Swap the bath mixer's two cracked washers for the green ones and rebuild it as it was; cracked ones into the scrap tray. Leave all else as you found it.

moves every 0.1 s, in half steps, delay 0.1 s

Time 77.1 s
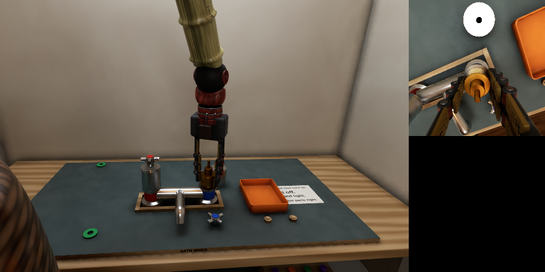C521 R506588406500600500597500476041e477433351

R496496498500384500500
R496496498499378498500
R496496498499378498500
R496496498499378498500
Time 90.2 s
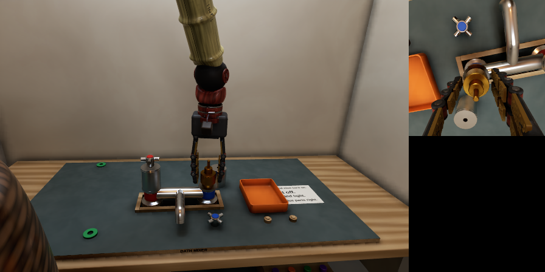C521 R506587406500600500400500507054e477433351

R499496498500500500460
hold
hold
R496496498502500499460
R496496498502500499460
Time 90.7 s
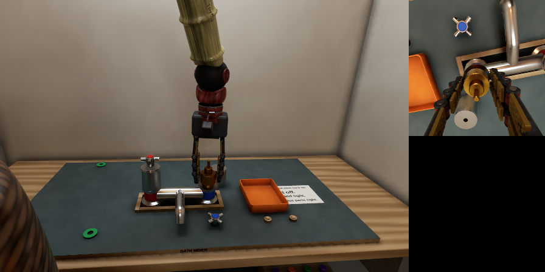C521 R506587406500600500400500506045e477433351

R496496498500500500490
R496496498500500500490
R496496498500500500490
hold
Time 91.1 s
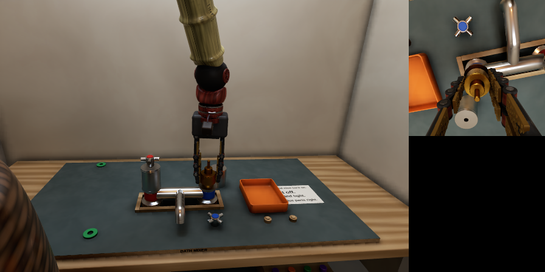C521 R507587406500600500400500507042e477433351

hold
R496496498500492500500
R496496498499454498500
R496496498499410498500
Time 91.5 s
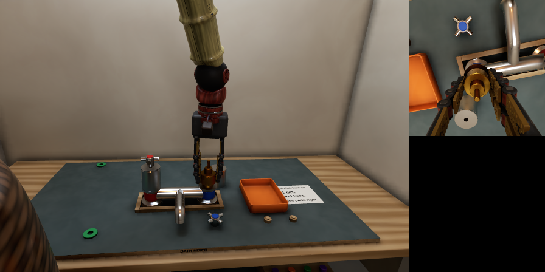C521 R507587406500600501400500505041e477433351

R496496498499384498500
R496496498499380498500
R496496498499380498500
R496496498501378497500
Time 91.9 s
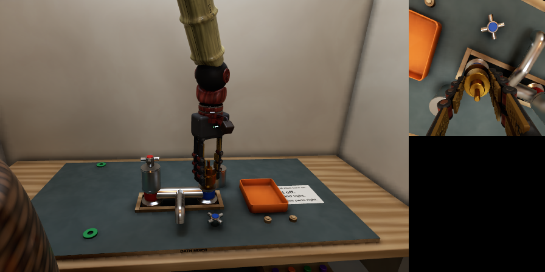C521 R506587406500600500420500440041e477433351

R496496498501378497500
R496496498501378497500
R496496498502380499500
R496496498502380499500
